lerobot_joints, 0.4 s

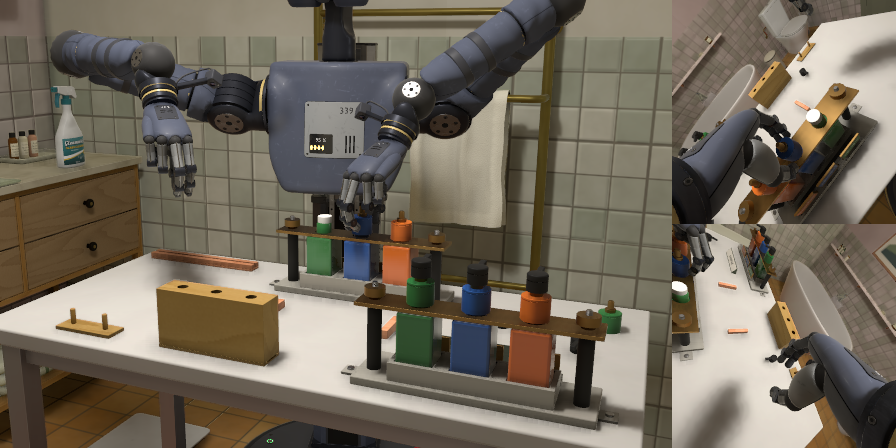R joints 135 64 -124 124 92 -53 29, 471 -211 1043, 1 0 -100, 86 51 0, 39, tips 15 20 124, 24 73 125, 6 74 126, -10 41 66, -22 39 60. L joints 141 36 -140 133 73 -30 65, 429 93 985, 0 0 -100, -80 60 0, 40, tips 15 -19 124, 24 -74 126, 6 -75 126, -10 -40 66, -21 -39 59. Torso joints 644. Base. Camera 1655 211 1277, -96 -13 -24, -13 99 0
{"right_j1.pos": 135.4, "right_j2.pos": 64.3, "right_j3.pos": -123.9, "right_j4.pos": 124.2, "right_j5.pos": 92.1, "right_j6.pos": -53.1, "right_j7.pos": 29.4, "right_grip.pos": 40, "right_thumb_x.pos": 14.6, "right_thumb_y.pos": 19.7, "right_thumb_z.pos": 124.1, "right_index_x.pos": 24.0, "right_index_y.pos": 73.1, "right_index_z.pos": 125.3, "right_middle_x.pos": 6.0, "right_middle_y.pos": 73.6, "right_middle_z.pos": 125.8, "right_ring_x.pos": -9.9, "right_ring_y.pos": 40.5, "right_ring_z.pos": 65.6, "right_little_x.pos": -21.5, "right_little_y.pos": 38.9, "right_little_z.pos": 59.7, "left_j1.pos": 141.4, "left_j2.pos": 36.0, "left_j3.pos": -140.2, "left_j4.pos": 132.7, "left_j5.pos": 73.1, "left_j6.pos": -30.0, "left_j7.pos": 65.3, "left_grip.pos": 42, "left_thumb_x.pos": 14.7, "left_thumb_y.pos": -19.1, "left_thumb_z.pos": 124.3, "left_index_x.pos": 24.1, "left_index_y.pos": -74.3, "left_index_z.pos": 125.8, "left_middle_x.pos": 6.3, "left_middle_y.pos": -74.6, "left_middle_z.pos": 125.6, "left_ring_x.pos": -10.2, "left_ring_y.pos": -40.4, "left_ring_z.pos": 65.8, "left_little_x.pos": -21.2, "left_little_y.pos": -39.4, "left_little_z.pos": 59.3, "t1.pos": 643.6, "forward.pos": 0.0, "left.pos": 0.0, "turn_left.pos": 0.0}

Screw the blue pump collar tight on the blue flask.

{"right_j1.pos": 135.4, "right_j2.pos": 64.5, "right_j3.pos": -123.9, "right_j4.pos": 124.3, "right_j5.pos": 92.1, "right_j6.pos": -53.1, "right_j7.pos": 29.2, "right_grip.pos": 41, "right_thumb_x.pos": 14.8, "right_thumb_y.pos": 19.8, "right_thumb_z.pos": 124.1, "right_index_x.pos": 24.0, "right_index_y.pos": 73.3, "right_index_z.pos": 125.4, "right_middle_x.pos": 6.0, "right_middle_y.pos": 74.0, "right_middle_z.pos": 125.7, "right_ring_x.pos": -9.9, "right_ring_y.pos": 40.3, "right_ring_z.pos": 65.9, "right_little_x.pos": -21.1, "right_little_y.pos": 39.1, "right_little_z.pos": 59.2, "left_j1.pos": 132.9, "left_j2.pos": 28.8, "left_j3.pos": -125.2, "left_j4.pos": 134.3, "left_j5.pos": 70.4, "left_j6.pos": -64.9, "left_j7.pos": 110.7, "left_grip.pos": 42, "left_thumb_x.pos": 14.7, "left_thumb_y.pos": -18.7, "left_thumb_z.pos": 124.3, "left_index_x.pos": 24.0, "left_index_y.pos": -74.1, "left_index_z.pos": 125.8, "left_middle_x.pos": 6.2, "left_middle_y.pos": -74.5, "left_middle_z.pos": 125.6, "left_ring_x.pos": -10.3, "left_ring_y.pos": -40.4, "left_ring_z.pos": 65.6, "left_little_x.pos": -20.8, "left_little_y.pos": -39.5, "left_little_z.pos": 59.3, "t1.pos": 643.5, "forward.pos": -0.1, "left.pos": 0.0, "turn_left.pos": 0.0}
